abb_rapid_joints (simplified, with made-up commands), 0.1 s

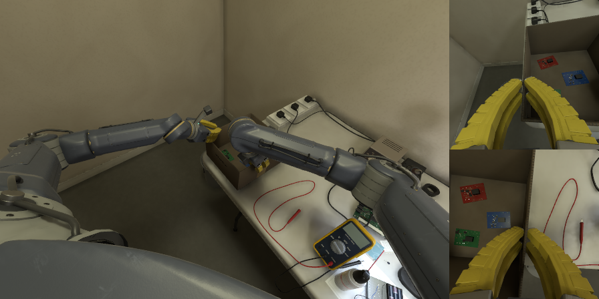R joints 64 1 -88 89 90 -128 163, 554 80 108, 31 -21 -93, -53 -85 1, 2. L joints 35 57 -58 110 -163 45 -157, 638 295 132, 73 -30 -61, -44 -90 -8, 2. Camera 91 29 740, 59 24 -77, 38 -92 0
T_ROB_R: MoveAbsJ [63.6,0.9,-88.1,89.3,90.3,-128.0,163.0], v10, fine, tool0;
T_ROB_R: g_MoveTo 2.3;
T_ROB_L: MoveAbsJ [35.5,56.6,-57.6,109.8,-163.5,45.2,-157.4], v10, fine, tool0;
T_ROB_L: g_MoveTo 1.8;

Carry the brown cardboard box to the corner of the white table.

T_ROB_R: MoveAbsJ [62.2,0.8,-88.3,88.4,87.7,-126.7,161.6], v100, fine, tool0;
T_ROB_R: g_MoveTo 0.1;
T_ROB_L: MoveAbsJ [32.3,55.2,-54.8,108.6,-164.1,44.7,-159.0], v150, fine, tool0;
T_ROB_L: g_MoveTo 0.2;
